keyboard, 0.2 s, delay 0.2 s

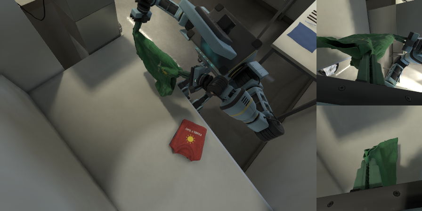R -67 775 810, -30 93 -22, 74 37 55, 3. L 177 736 498, -66 47 59, -6 -82 58, 2. Base. Camera 1117, 7 92 39, 100 -8 0

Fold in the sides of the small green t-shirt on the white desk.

R> a11 f11 s8 i1 l1 x3 L> a11 f15 s8 x1
